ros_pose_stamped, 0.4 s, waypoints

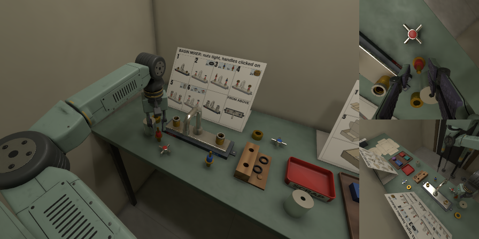R 603 371 81, 0 0 -100, -70 71 0, 34. Base. Head 31 40. Camera 229 44 523, 66 40 -64, 52 -86 0
pose: {position: {x: 0.6029, y: 0.3705, z: 0.0806}, orientation: {x: -0.381, y: 0.925, z: 0.000, w: 0.001}}
gripper: {position: 0.0344}
base: {forward: 0.0000, left: 0.0000, turn_left: 0.000}
head: {pan: 0.544, tilt: 0.691}

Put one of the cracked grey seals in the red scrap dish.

pose: {position: {x: 0.6256, y: 0.3638, z: 0.1203}, orientation: {x: -0.380, y: 0.925, z: -0.001, w: 0.001}}
gripper: {position: 0.0445}
base: {forward: 0.0001, left: 0.0001, turn_left: 0.000}
